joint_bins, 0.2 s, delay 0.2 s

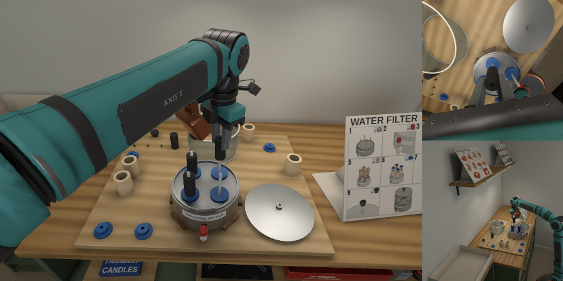R joints 46 4 84 0 92 -161, 504 -457 220, 0 0 -100, -91 -42 0, 29. Camera 65 -326 573, 77 -19 -61, -23 -97 1

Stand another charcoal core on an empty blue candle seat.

128 128 134 128 122 128 44
